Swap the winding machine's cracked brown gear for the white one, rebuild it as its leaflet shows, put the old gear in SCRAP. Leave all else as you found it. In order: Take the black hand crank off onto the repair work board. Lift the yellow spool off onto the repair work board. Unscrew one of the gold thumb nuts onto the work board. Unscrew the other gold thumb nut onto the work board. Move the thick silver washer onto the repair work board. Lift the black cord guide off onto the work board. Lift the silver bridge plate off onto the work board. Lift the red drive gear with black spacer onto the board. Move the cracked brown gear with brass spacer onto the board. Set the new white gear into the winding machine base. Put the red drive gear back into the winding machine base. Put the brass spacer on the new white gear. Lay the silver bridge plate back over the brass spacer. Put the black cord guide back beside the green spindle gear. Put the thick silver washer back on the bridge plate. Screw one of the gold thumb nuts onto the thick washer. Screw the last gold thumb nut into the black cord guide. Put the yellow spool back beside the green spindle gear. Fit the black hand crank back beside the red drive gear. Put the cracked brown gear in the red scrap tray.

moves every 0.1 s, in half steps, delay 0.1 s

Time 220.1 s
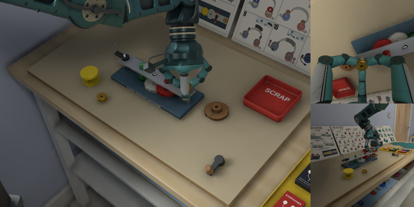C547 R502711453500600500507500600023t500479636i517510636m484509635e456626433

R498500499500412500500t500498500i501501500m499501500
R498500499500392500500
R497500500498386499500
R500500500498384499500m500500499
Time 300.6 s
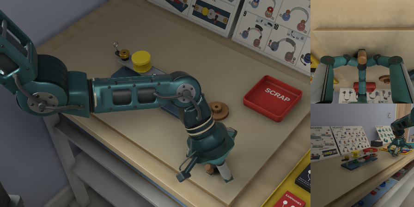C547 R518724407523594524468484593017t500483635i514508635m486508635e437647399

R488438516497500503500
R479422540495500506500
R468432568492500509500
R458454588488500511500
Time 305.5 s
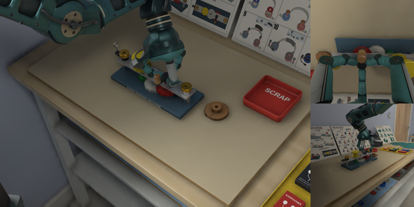C547 R490711464501600500468500595021t500480636i516509636m484509636e442635433

R500500500t500496500i505503500m496502500
Rt500497501m496502501
Ri503502501
Rt500499501m498501501
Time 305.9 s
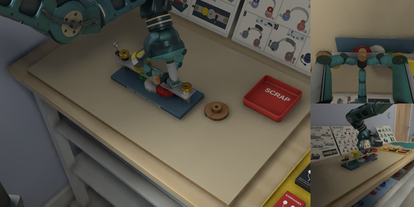C547 R490711464500600500468500595030t500476636i520512635m480511636e442635433

R498492499
R498474499
R500462500500494500500
R503456500500484500500
R507460495499474502500t500497500i503502500m497502500
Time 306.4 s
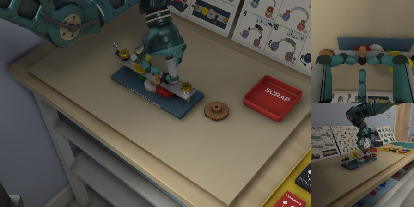C547 R490706464501600500467500594031t500476636i520512636m479512636e441636432

R516468487499466502500
R528480482500464500500
R535490477498462499500
R542500476500462500500
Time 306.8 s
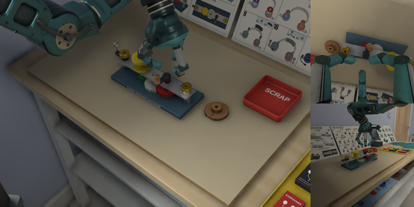C547 R494699462500600500447500585037t500473636i523513636m477514636e439639429

R548508472500462500500
R550516469500464500500
R551520468501464498500
R553520469501462498500
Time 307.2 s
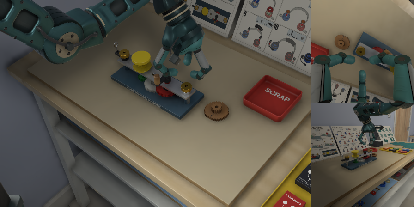C547 R503700456499600500426500567038t500473636i523514636m476514636e441640424

R550522469500462497500
R548526472500462497500
R542532476500464500500
R535536480500464500500
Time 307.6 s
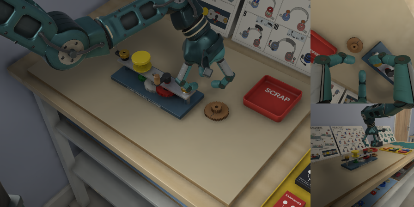C547 R514705450500600500410500544038t500473636i523514636m476514636e444640420

R527540484501462498500
R516540490501468498500
R507534495501476498500
R501522498501486498500
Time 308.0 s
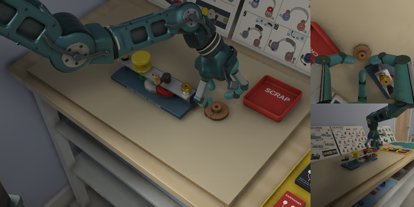C547 R520714446499600500402500519038t500473636i523514636m476514636e448639418

R498510499501494498500
hold
hold
hold
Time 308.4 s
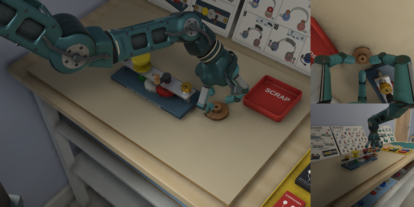C547 R520716446500600500401500513038t500473636i523514636m476514636e448639417

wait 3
Re500508500
Re497516500
Re496522499
Re496524499
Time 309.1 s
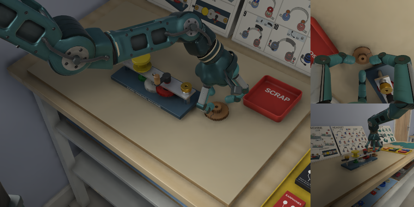C547 R520716446500600500401500513038t500473636i523514636m476514636e447641417

Re496528499
R500498500e496532499
Re496534499
Re496536499
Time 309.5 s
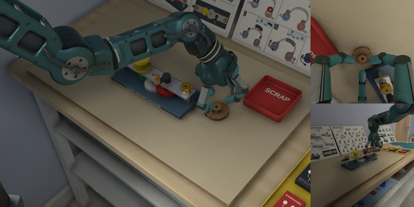C547 R520716446500600500401500513038t500473636i523514636m476514636e446646416

Re498540499
Re498542499
Re500542500
Re502540501
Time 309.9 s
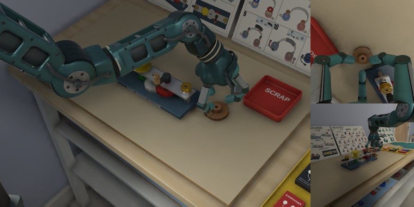C547 R520716446501600500401500513038t500473636i523514636m476514636e445655416

Re502540501
Re503540503
Re505540504
Re506540505
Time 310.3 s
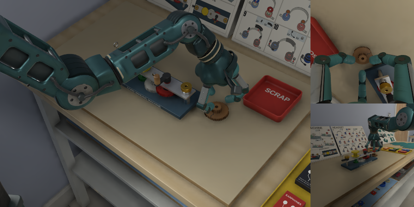C547 R520716446501600500401500513038t500473636i523514636m476514636e445663416

Re507538504
Re507536504
Re509534505
Re509534505
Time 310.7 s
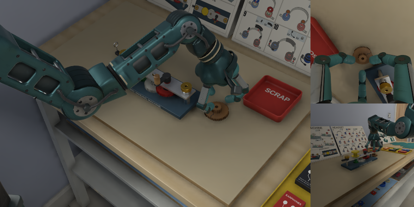C547 R520716446501600500401501513038t500473636i523514636m476514636e446672416

Re510534506
Re510534506
Re510534506
Re512532508
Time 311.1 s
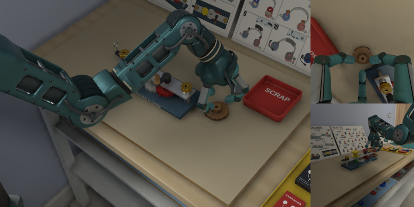C547 R520716446501600500401501513038t500473636i523514636m476514636e448679417

R500500500e512532508
Re513532509
Re513530509
Re512522508
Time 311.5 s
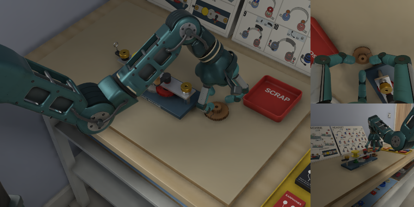C547 R520716446501600500401500513038t500473636i523514636m476514636e450686418

R500502500e509516505
Re506512505
Re505510504
hold
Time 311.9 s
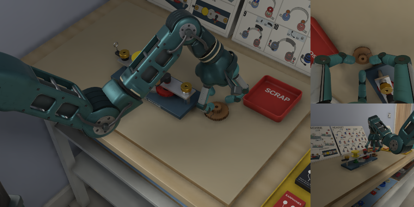C547 R520716446500600500401500513038t500473636i523514636m476514636e452690419

Re503506503
hold
hold
hold
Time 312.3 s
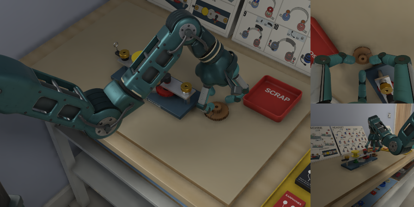C547 R520716446500600500401500513038t500473636i523514636m476514636e453691420

hold
hold
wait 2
R499518502
R497532500
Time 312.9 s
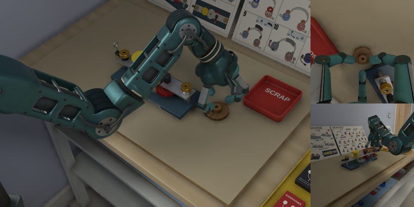C547 R520717446501600500401500513038t500473636i523514636m476514636e453691420

R497536500
R500528500500500500500
R500516500
hold
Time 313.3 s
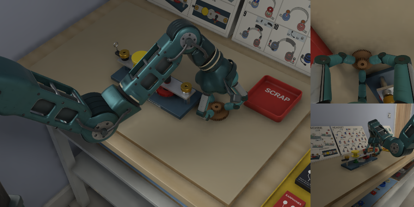C547 R520723446500600500401500513038t500473636i523514636m476514636e450693419

R500500500
Rt500506500i496498500m505497500
Ri491495500m509495500
Rt500505500i491495500m509495500
Rt500503500i496498500m504498500
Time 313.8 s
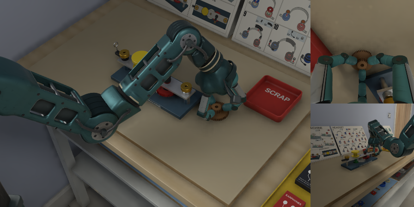C547 R520724446500600500401500513026t500478636i518510636m482510636e450693419

Rt500502500i497498500m503498500
Rt500498500i499500500m501500500
Rt500500499i497498498m504498498
Rt500502498i494497496m506497496
Rt500504497i493496495m507496495
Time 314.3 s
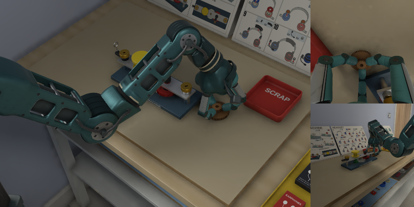C547 R520724446500600500401500513022t500478636i516509637m485509637e450693419

hold
Ri495497497
hold
Rt500503499
